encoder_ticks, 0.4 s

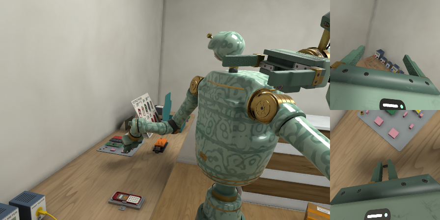R joints 16 30 -22 111 57 -144 -32, 415 -360 73, 17 -50 -85, -95 -32 0, 15. L joints 9 65 57 127 -132 86 -1, 394 482 594, 100 -3 -7, -2 -99 16, 110. Torso joints 394. Base. Camera 666 784 608, -37 -90 -24, -93 36 6
2227,2385,1792,3309,2692,410,1682,15,2150,2792,2702,3490,550,3022,2042,110,394,0,0,2048

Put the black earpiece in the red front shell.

2309,2278,1671,3260,2642,399,1657,12,2150,2791,2702,3490,551,3022,2041,110,394,0,0,2048
